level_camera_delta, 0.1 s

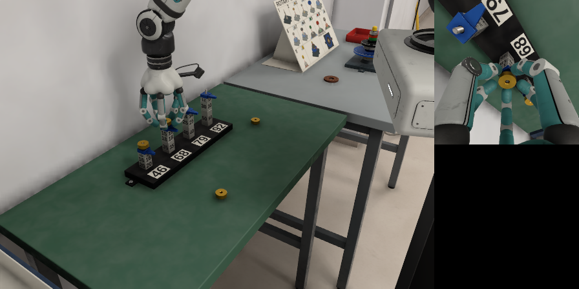R -145 484 906, 0 100 0, -57 0 -82, 34, tips 0 -25 146, 23 -8 146, 15 20 146, -15 20 147, -23 -7 147. Base. Camera 599, -1 53 85, 100 2 0

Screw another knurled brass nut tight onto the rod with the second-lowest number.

R500499500500448500501t500500499i500500501m500500500r500500500l500500500 B500500500
